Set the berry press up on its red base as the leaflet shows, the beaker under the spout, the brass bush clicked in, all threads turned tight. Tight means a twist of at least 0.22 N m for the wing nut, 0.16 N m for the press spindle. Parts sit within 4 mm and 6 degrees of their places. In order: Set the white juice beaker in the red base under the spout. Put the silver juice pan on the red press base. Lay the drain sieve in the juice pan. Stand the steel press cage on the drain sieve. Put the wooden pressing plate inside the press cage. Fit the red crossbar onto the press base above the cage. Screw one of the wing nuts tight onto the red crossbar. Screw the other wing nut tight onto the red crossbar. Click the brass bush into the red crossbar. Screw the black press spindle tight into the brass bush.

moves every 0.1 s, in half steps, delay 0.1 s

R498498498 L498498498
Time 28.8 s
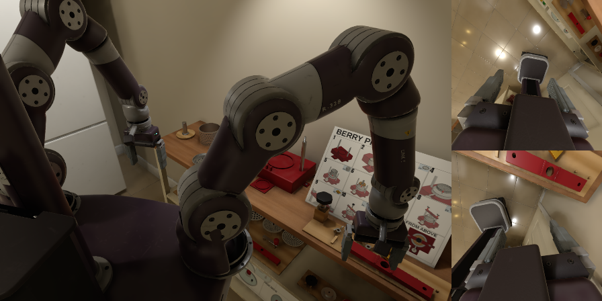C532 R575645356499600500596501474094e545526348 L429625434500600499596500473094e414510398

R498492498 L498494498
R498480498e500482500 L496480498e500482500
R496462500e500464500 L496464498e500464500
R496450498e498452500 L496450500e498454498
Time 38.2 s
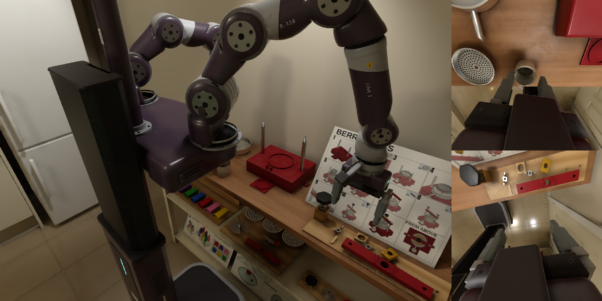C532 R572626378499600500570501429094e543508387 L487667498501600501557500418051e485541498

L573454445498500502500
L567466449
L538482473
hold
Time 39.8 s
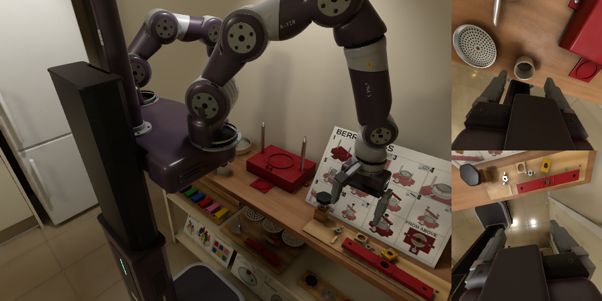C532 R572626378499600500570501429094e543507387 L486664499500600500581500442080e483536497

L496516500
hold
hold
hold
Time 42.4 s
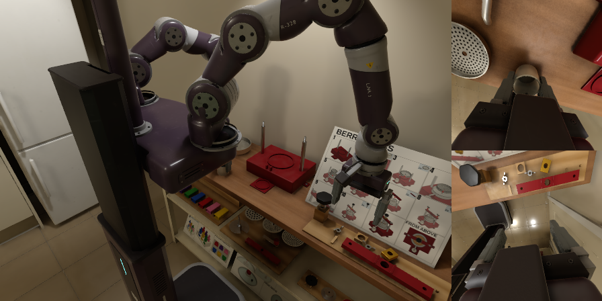C532 R573627378499600500570501429094e543507387 L485678499500600500582500443050e485551499

L504452494500504500500
L514442488500508500500
L536438473500512500500
Re498500500 L553444459500516500500e527448452
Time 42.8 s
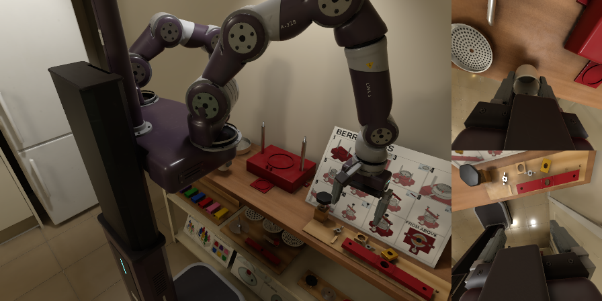C532 R572627378499600500570501429094e543507387 L487669498500600500580500441050e484541497

Re496502500 L553458459500516500500e537462457
L546474467500514500500
L540482473500512500500
L538482473500512500500
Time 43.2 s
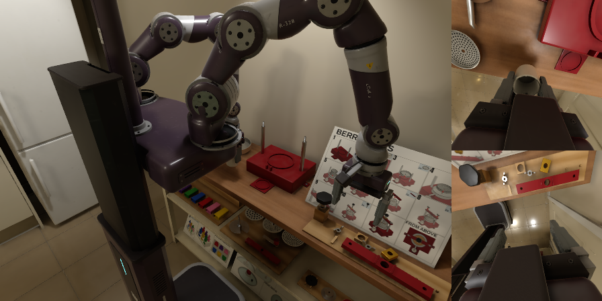C532 R573627378499600500570501429094e542508387 L498660490500600500574500432050e490533488

L536484471500512500500
L536488473500510500500
L534492474500510500500
L532494476500510500500
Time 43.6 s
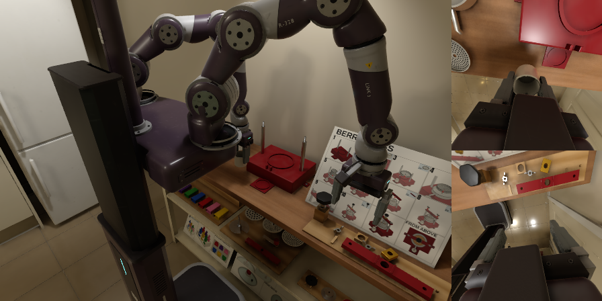C532 R572626378499600500570501429094e542508387 L506657485500600500568500426050e492531482

L532494476500510500500
L540502469500512498500
L549512463500512498500
L540522471500510500500
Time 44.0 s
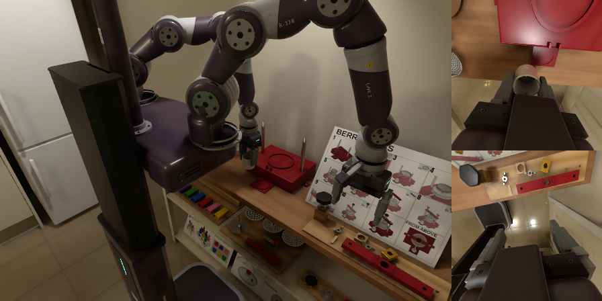C532 R573626378499600500570501429094e542508387 L514657479499600501562501421050e493532477

L522530484
L506532494
L498530500
L498518500
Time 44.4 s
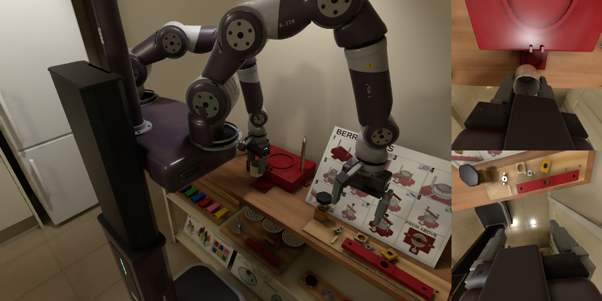C532 R573627378499600500570501429094e542508387 L520663475499600501558501419050e496540473

L496506500500500498500
hold
hold
L510502502
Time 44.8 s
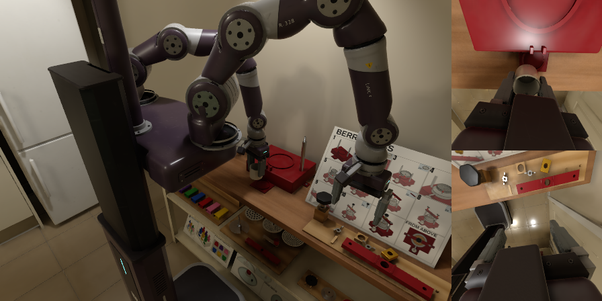C532 R573627378499600500570501429094e542508387 L520666475500600501558501419050e497542473

L522510502
L528514502
L528518502500500498500
L518524502
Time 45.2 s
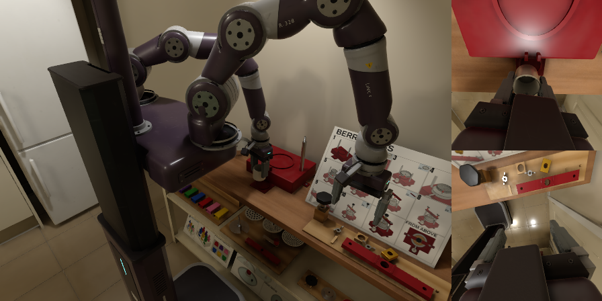C532 R573626378499600500570501429094e542508387 L524668475499600500558501419050e497546473

L506530500
L500526500
L498520500
L498516500
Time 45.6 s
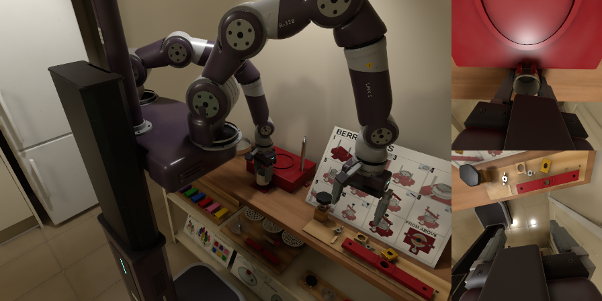C532 R573627378499600500570501429094e542508387 L527674475500600500558500419050e498552473

L498512500
L496506500
hold
hold
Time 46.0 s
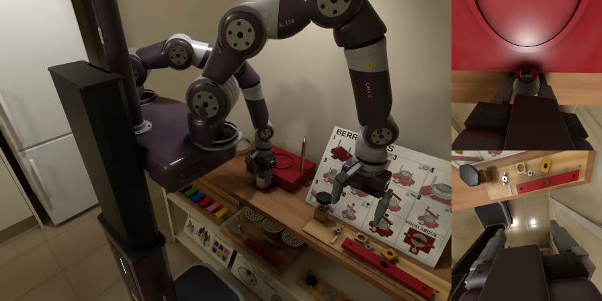C532 R573627378499600500570501429094e542508387 L527677475500600500558500419050e498555473

hold
L498500500500500500520
hold
hold
hold
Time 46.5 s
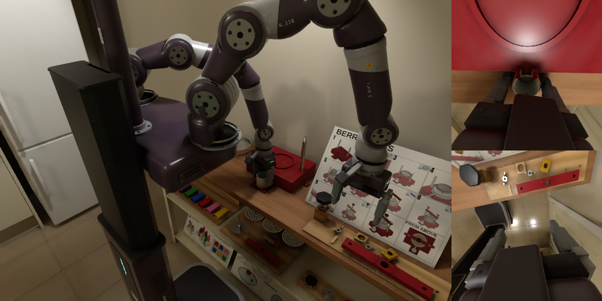C532 R573627378499600500570501429094e542508387 L526677475500600500558500419070e498555473

hold
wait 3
L498482500
L498466500
L496448500
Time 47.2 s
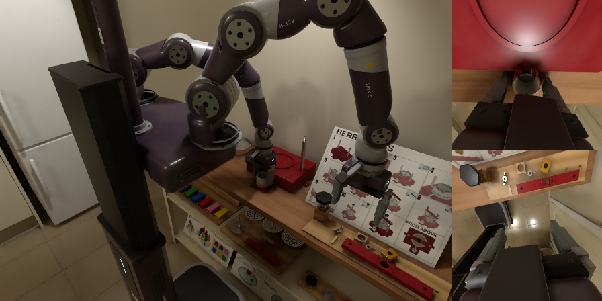C532 R573627378499600500570501429094e542508387 L527675475500600500558500419070e498554473

L496436502
L492438510
L484446524500500500484
L471454550
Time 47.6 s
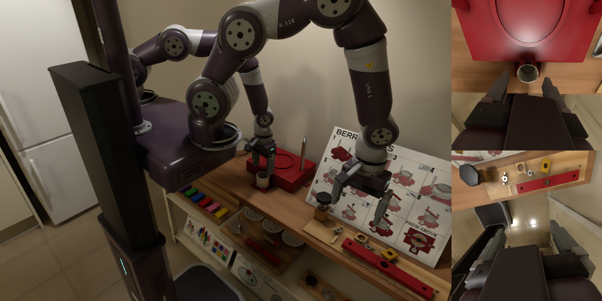C532 R573627378499600500570501429094e542508387 L526663477501600500558500419065e497543474

L457462573500498502489
L447474589500490502500
L441482599500478500488
L438492603500460500500
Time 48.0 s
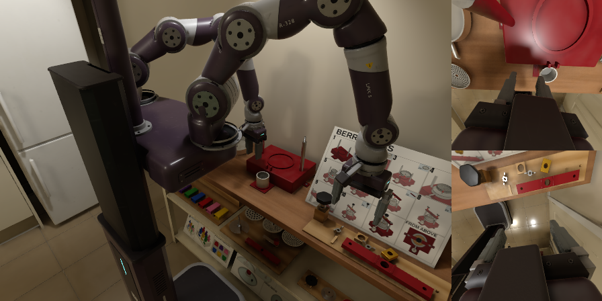C532 R573627378499600500570501429094e542508387 L517656493501600500562500422031e493533485

L436498603500442502495
L435504601500428502500
L435510601502420500500
L435516601502420500500
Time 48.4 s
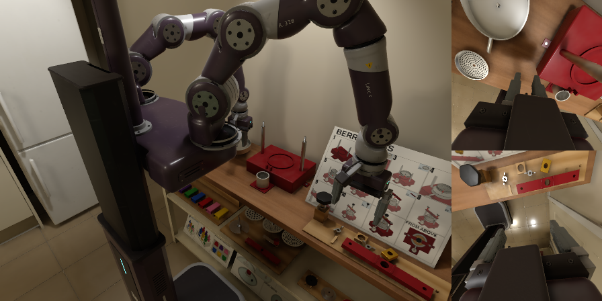C532 R573626378499600500570501429094e542508387 L504656514501600499590499456026e486531502

L435520601500422502500
L437524599500428502500
L441532595502436500500
L453540577502456500500
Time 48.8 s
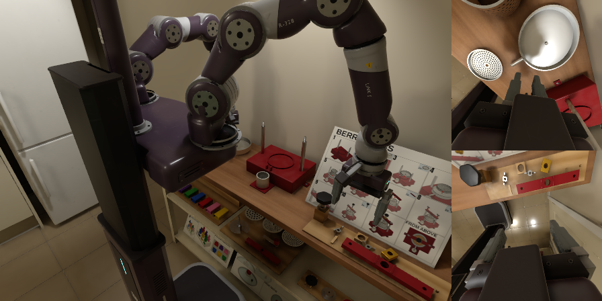C532 R572626378499600500570501429094e542508387 L492660535500600499600500509026e476536518

L465544555502474500500
L478540530502488500500
L490532512
L496518502
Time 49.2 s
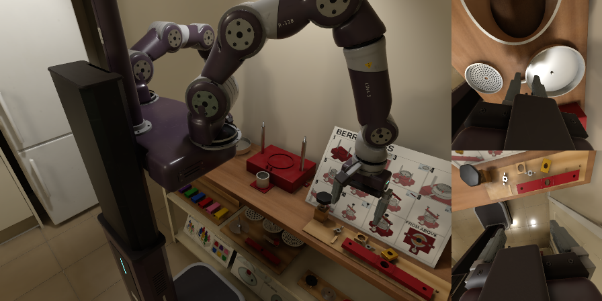C532 R572626378499600500570501429094e542508387 L486669545500600499597500526026e471545527

hold
L498500500
hold
L498502500
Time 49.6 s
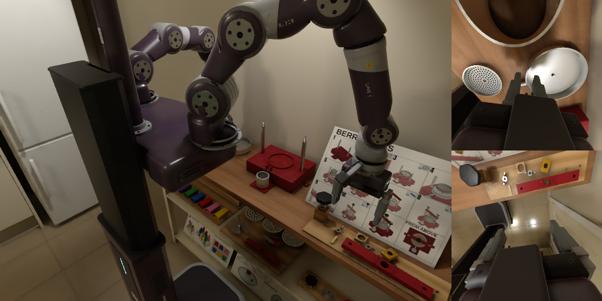C532 R572627378499600500570501429094e542508387 L486671545500600500597500525026e471547527

L498510500
L498520500
L498528502
L498530500
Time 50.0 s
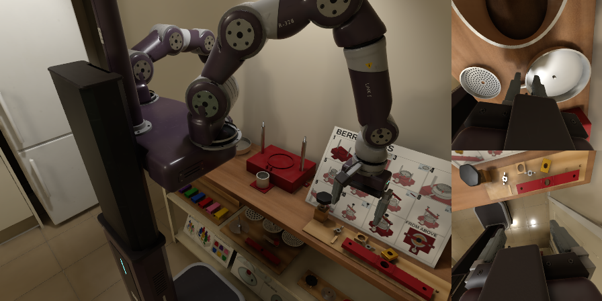C532 R573626378499600500570501429094e542508387 L486674545500600500597500525026e471549527

L498528500
L498522500
L498512500
hold
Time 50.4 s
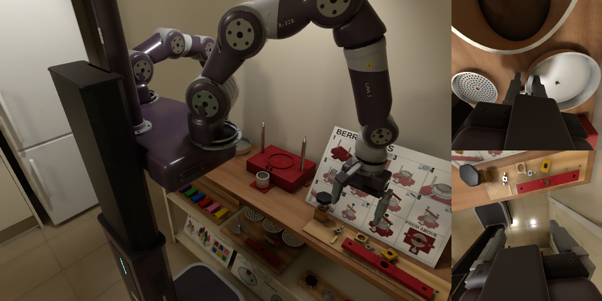C532 R573626378499600500570501429094e542508387 L486680545500600500597500525026e471555528

hold
L498498500500500500474
hold
hold
hold
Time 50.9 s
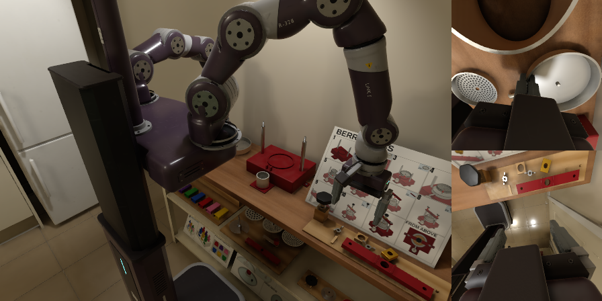C532 R572626378499600500570501429094e542508387 L486680545500600500597500526004e471556528

hold
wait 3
L498484500
L496466498
L496444488
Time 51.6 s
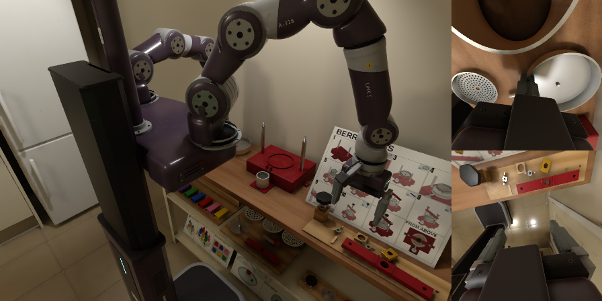C532 R573627378499600500570501429094e542508387 L486679545500600500597501526004e471555528

L492430472
L489428444
L489434418
L495442402
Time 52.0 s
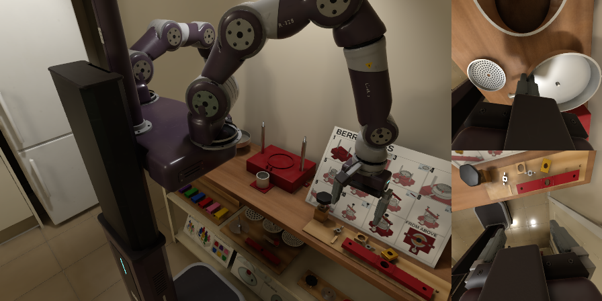C532 R572626378499600500570501429094e542508387 L485666539500600501597500525004e471541524

L500450396
L508456394
Re502500500 L516460394e523462414
L526464394e521466406
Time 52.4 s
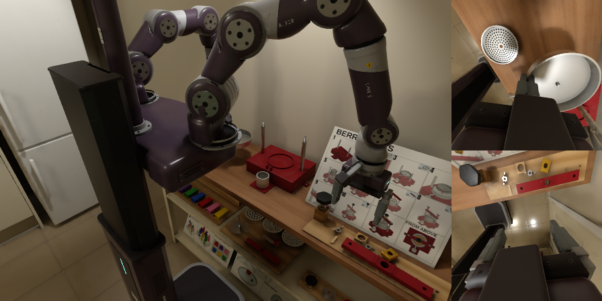C532 R573627378499600500570501429094e542508387 L485655518500600500597500525004e476528511

Re502500500 L536468395e521472404
L549470401e525478408
L563474409e525484414
L577480421e527496428
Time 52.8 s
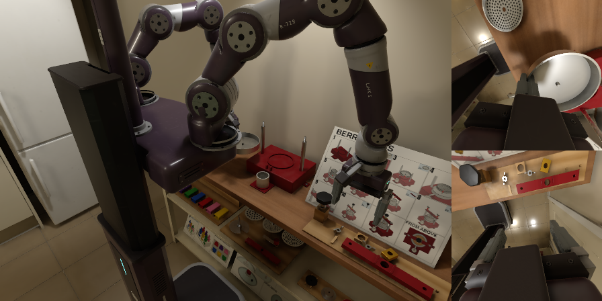C532 R572626378499600500570501429094e543507387 L493648496499600500597501525004e481522492

L589488439e527506444
L600498467e530522470
Re500502500 L606508494e530542490
L600518523
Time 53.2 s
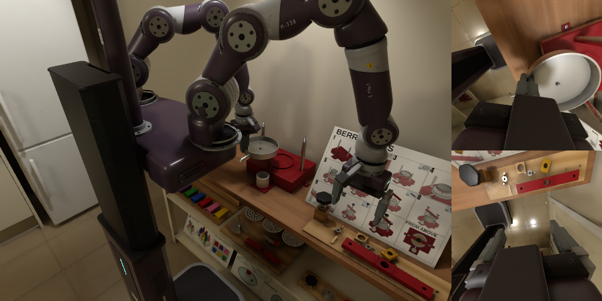C532 R573627378499600500570501429094e543508387 L511646484498600501597502525004e487523480

L585526541
L559532541
L534536531
L516534516
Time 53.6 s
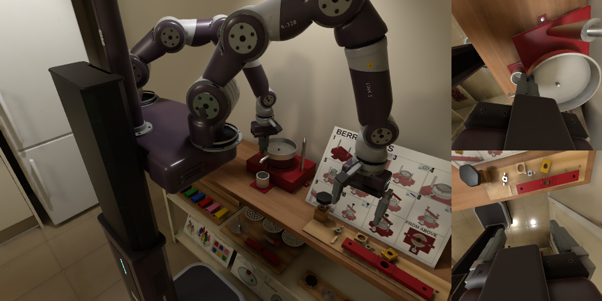C532 R573627378499600500570501429094e542507387 L528651489498600500597502525004e493536483

L504528506
L500516500
L498506500
hold
